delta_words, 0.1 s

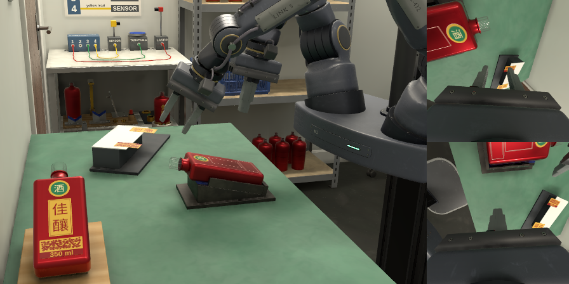R 77 317 1209, -23 97 -6, -94 -24 -25, 0. L -76 324 1100, -48 85 21, -87 -49 -1, 43. Base. Camera 1291, 1 32 95, 100 -2 0

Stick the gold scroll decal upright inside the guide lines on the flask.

R right 0 tipaway 0 open 1 L left 19 down 7 away 23 tipaway 3 cw 5 tipleft 7 B500500500
